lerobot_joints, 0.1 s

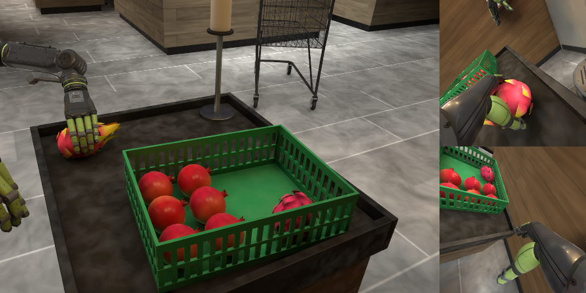R joints 110 14 -85 101 -106 93 -95, 465 30 187, 0 0 -100, 100 0 0, 96, tips 15 -12 123, 21 106 124, 4 106 125, -13 107 122, -28 104 102. L joints 104 112 -105 108 128 -63 -66, 315 436 35, 14 -17 -98, -61 76 -22, 90, tips 16 -2 126, 21 -111 119, 3 -103 125, -13 -105 122, -28 -104 102. Torso joints 200. Camera 908 -288 563, -23 82 -52, 96 29 4
{"right_j1.pos": 110.0, "right_j2.pos": 14.1, "right_j3.pos": -85.4, "right_j4.pos": 100.5, "right_j5.pos": -106.1, "right_j6.pos": 93.3, "right_j7.pos": -94.7, "right_grip.pos": 100, "right_thumb_x.pos": 14.9, "right_thumb_y.pos": -12.0, "right_thumb_z.pos": 123.1, "right_index_x.pos": 21.1, "right_index_y.pos": 105.6, "right_index_z.pos": 124.2, "right_middle_x.pos": 3.9, "right_middle_y.pos": 106.3, "right_middle_z.pos": 125.3, "right_ring_x.pos": -12.6, "right_ring_y.pos": 106.7, "right_ring_z.pos": 121.6, "right_little_x.pos": -28.2, "right_little_y.pos": 104.3, "right_little_z.pos": 102.2, "left_j1.pos": 103.6, "left_j2.pos": 111.6, "left_j3.pos": -105.2, "left_j4.pos": 108.0, "left_j5.pos": 128.3, "left_j6.pos": -62.9, "left_j7.pos": -65.5, "left_grip.pos": 94, "left_thumb_x.pos": 16.2, "left_thumb_y.pos": -1.7, "left_thumb_z.pos": 126.0, "left_index_x.pos": 20.8, "left_index_y.pos": -110.5, "left_index_z.pos": 119.5, "left_middle_x.pos": 3.3, "left_middle_y.pos": -103.1, "left_middle_z.pos": 125.1, "left_ring_x.pos": -12.7, "left_ring_y.pos": -104.7, "left_ring_z.pos": 121.7, "left_little_x.pos": -28.4, "left_little_y.pos": -104.3, "left_little_z.pos": 102.3, "t1.pos": 200.3}

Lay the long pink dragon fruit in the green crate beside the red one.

{"right_j1.pos": 110.0, "right_j2.pos": 14.1, "right_j3.pos": -85.4, "right_j4.pos": 100.5, "right_j5.pos": -106.1, "right_j6.pos": 93.3, "right_j7.pos": -94.7, "right_grip.pos": 100, "right_thumb_x.pos": 14.9, "right_thumb_y.pos": -12.0, "right_thumb_z.pos": 123.1, "right_index_x.pos": 21.1, "right_index_y.pos": 105.6, "right_index_z.pos": 124.2, "right_middle_x.pos": 3.9, "right_middle_y.pos": 106.3, "right_middle_z.pos": 125.3, "right_ring_x.pos": -12.6, "right_ring_y.pos": 106.7, "right_ring_z.pos": 121.6, "right_little_x.pos": -28.2, "right_little_y.pos": 104.3, "right_little_z.pos": 102.2, "left_j1.pos": 103.6, "left_j2.pos": 111.5, "left_j3.pos": -105.2, "left_j4.pos": 108.1, "left_j5.pos": 128.3, "left_j6.pos": -62.8, "left_j7.pos": -65.5, "left_grip.pos": 78, "left_thumb_x.pos": 15.6, "left_thumb_y.pos": -34.7, "left_thumb_z.pos": 125.8, "left_index_x.pos": 20.8, "left_index_y.pos": -91.7, "left_index_z.pos": 125.4, "left_middle_x.pos": 4.3, "left_middle_y.pos": -80.8, "left_middle_z.pos": 124.0, "left_ring_x.pos": -12.7, "left_ring_y.pos": -97.9, "left_ring_z.pos": 122.9, "left_little_x.pos": -28.4, "left_little_y.pos": -101.7, "left_little_z.pos": 103.7, "t1.pos": 200.3}
